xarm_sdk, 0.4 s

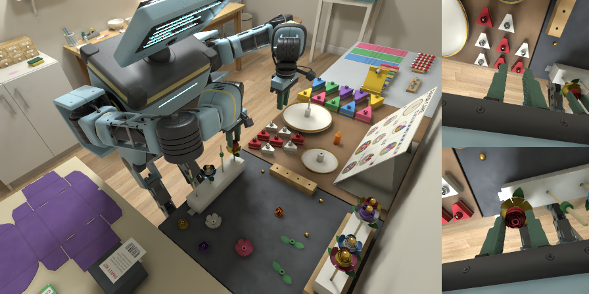R 293 101 162, 1 0 -100, 0 -100 0, 32. L 376 292 249, 0 1 -100, 0 -100 -1, 24. Base. Camera 760 -457 819, -51 53 -68, 76 64 -7
right.set_servo_cartesian([292.8, 100.9, 161.7, 179.9, -0.3, 0.0])
right.set_gripper_position(245)
left.set_servo_cartesian([376.1, 292.2, 248.7, -179.4, 0.2, -0.2])
left.set_gripper_position(188)
base.move(0.0, 0.0, 0.0)

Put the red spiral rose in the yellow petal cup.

right.set_servo_cartesian([292.7, 101.1, 147.5, 179.9, -0.3, 0.0])
right.set_gripper_position(231)
left.set_servo_cartesian([376.2, 292.2, 248.6, -179.4, 0.2, -0.2])
base.move(-0.1, 0.0, 0.0)
